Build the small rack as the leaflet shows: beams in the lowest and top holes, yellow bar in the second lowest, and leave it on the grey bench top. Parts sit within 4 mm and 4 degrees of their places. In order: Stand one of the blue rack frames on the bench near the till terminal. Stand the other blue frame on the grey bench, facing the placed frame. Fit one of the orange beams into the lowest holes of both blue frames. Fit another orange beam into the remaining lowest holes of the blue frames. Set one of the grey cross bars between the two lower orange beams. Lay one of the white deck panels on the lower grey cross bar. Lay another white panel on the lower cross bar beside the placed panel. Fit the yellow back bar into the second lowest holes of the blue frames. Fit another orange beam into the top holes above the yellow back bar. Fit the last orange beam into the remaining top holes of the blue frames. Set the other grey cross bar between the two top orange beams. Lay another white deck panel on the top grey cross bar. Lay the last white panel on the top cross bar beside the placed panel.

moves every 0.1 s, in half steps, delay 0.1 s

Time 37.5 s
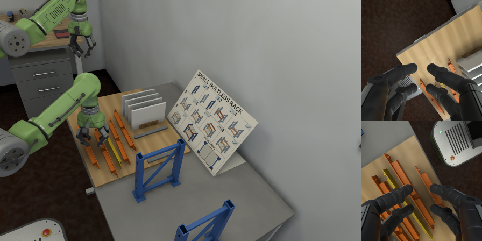C541 R440688417500600499401499488026t518479646i518520646m482521646r482479646e409629347 L409646509500600500600500498014t518515647i518485647m482486647r482515646e370608446

R446550569502456499500
R455546555502464499500
R467540541504470501500
R480532524504478501500
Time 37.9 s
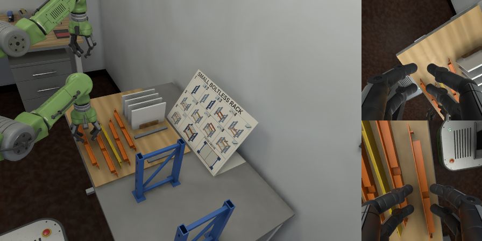C541 R428699432500600499410500457026t518479646i518520646m482521646r482479646e408630358 L409646509500600500600500498014t518515647i518485647m482486647r482515646e370608446

R491524510502486500500
R498514501502492500500
hold
hold
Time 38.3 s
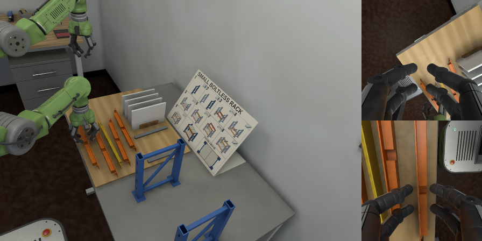C541 R425705436500600500415500447026t518479646i518520646m482521646r482479646e407630362 L409646509500600500600500498014t518515647i518485647m482486647r482515646e370608446

hold
hold
hold
R503498497
hold
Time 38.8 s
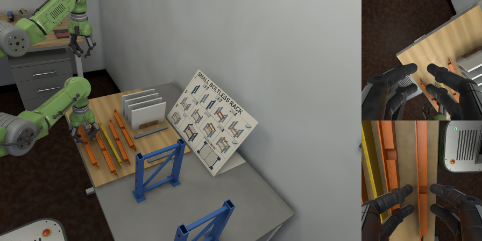C541 R425705436500600500415500447026t518479646i518520646m482521646r482479646e407630361 L409646509500600500600500498014t518515647i518485647m482486647r482515646e370608446

hold
hold
R498510493
R496522491
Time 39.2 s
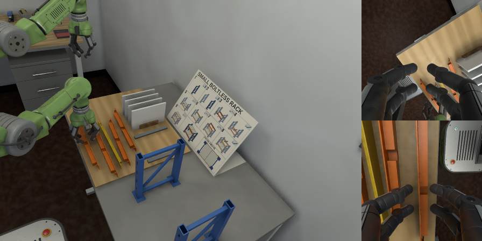C541 R425705436500600500415500447026t518479646i518520646m482521646r482479646e407630361 L409646509500600500600500498014t518515647i518485647m482486647r482515646e370608446

R498530493
R499528498
R499526498
R499520498
